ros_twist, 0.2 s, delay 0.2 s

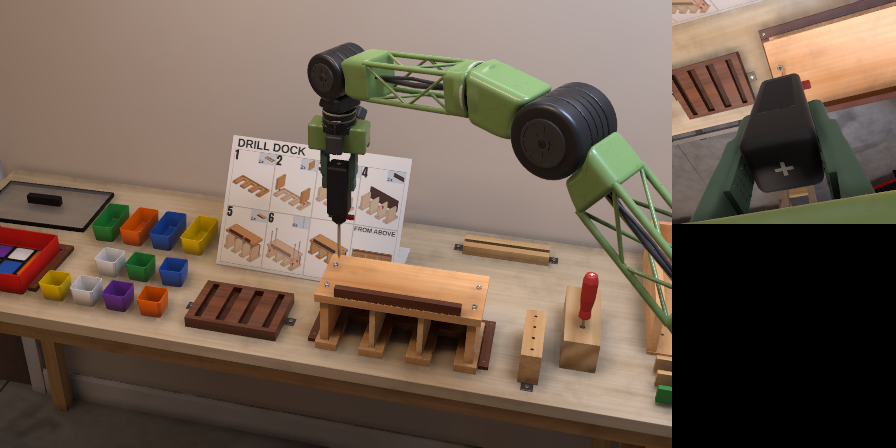R 1042 210 325, -1 0 -100, -76 -65 1, 41. Base. Camera -250 1138 1224, 69 -49 -53, -58 -82 1

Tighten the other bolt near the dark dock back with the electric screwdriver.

twist: {linear: {x: 0.003, y: 0.001, z: 0.000}, angular: {x: 0.00, y: 0.00, z: -0.05}}
gripper: {position: 0.032}
cmd_vel: {linear: {x: 0.000, y: 0.000}, angular: {z: 0.00}}
